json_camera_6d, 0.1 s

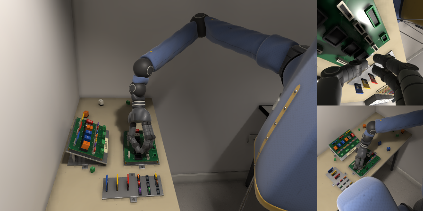R -77 188 1077, 7 99 -10, 84 -11 -54, 9, tips 0 -16 177, 15 15 178, -15 15 178. Base. Camera 748, 7 -88 -47
{"arm": {"position": [-0.077, 0.188, 1.077], "rotation": [0.542, 0.046, 0.839, 0.838, -0.107, -0.535], "gripper": 0.009, "thumb": [0.000, -0.016, 0.177], "index": [0.015, 0.015, 0.178], "middle": [-0.015, 0.015, 0.178]}, "base": [0.000, 0.000, 0.000]}

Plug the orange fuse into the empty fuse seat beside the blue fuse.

{"arm": {"position": [-0.079, 0.218, 1.024], "rotation": [0.534, 0.062, 0.843, 0.844, -0.099, -0.527], "gripper": 0.009, "thumb": [0.000, -0.016, 0.176], "index": [0.015, 0.015, 0.178], "middle": [-0.015, 0.015, 0.178]}, "base": [0.000, 0.000, 0.000]}
